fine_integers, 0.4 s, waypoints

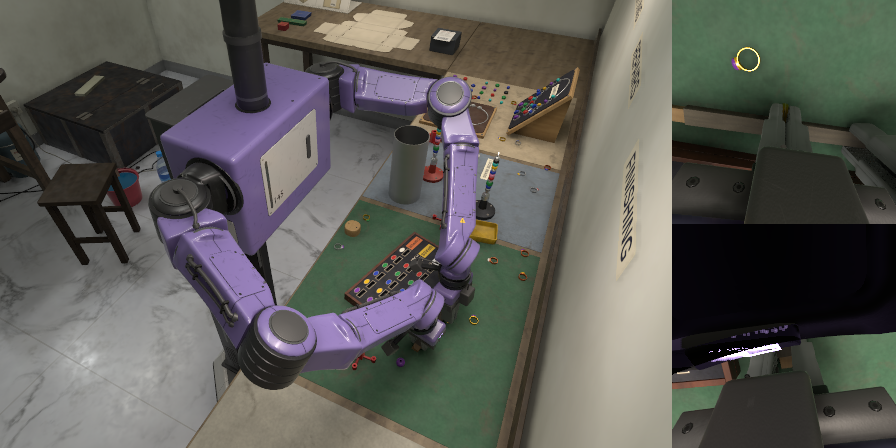R 473 -41 16, 5 26 -97, 98 -20 -1, 19. L 509 46 28, 11 -3 -99, -22 -98 1, 5. Base. Camera 563 -606 930, -34 62 -70, 88 47 -1
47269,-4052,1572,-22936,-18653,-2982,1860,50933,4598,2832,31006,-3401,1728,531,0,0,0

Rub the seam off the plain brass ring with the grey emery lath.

47402,-4080,1596,-23153,-18465,-3040,0,51931,11223,2702,31027,-3531,1613,0,-2,0,2
